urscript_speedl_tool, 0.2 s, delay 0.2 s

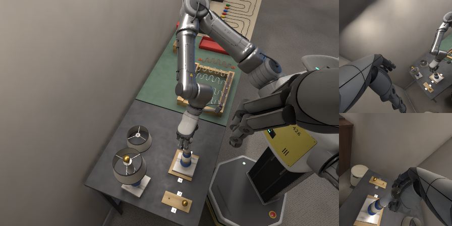R 71 872 463, 1 100 -1, -54 -1 -84, 39, tips 14 23 134, 26 78 135, 7 79 135, -11 43 71. L 149 249 128, 0 100 0, 89 0 -46, 104, tips 9 10 133, 25 -112 135, 6 -113 135, -11 -113 131. Base. Camera 1915, -1 82 58, 100 1 0

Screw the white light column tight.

speedl(in_tool([0.001, 0.000, 0.003, 0.00, 0.00, 0.09]), a=5) # right
rq_move(189) # right
set_thumb([0.000, -0.014, 0.000]) # right
set_index([0.000, -0.015, 0.000]) # right
set_middle([0.000, -0.005, 0.000]) # right
set_ring([0.000, 0.000, 0.000]) # right
speedl(in_tool([0.000, 0.000, 0.000, 0.00, 0.00, 0.00]), a=5) # left
rq_move(0) # left
set_thumb([0.000, 0.000, 0.000]) # left
set_index([0.000, 0.000, 0.000]) # left
set_middle([0.000, 0.000, 0.000]) # left
set_ring([0.000, 0.000, 0.000]) # left
set_base([0.000, 0.000, 0.00])
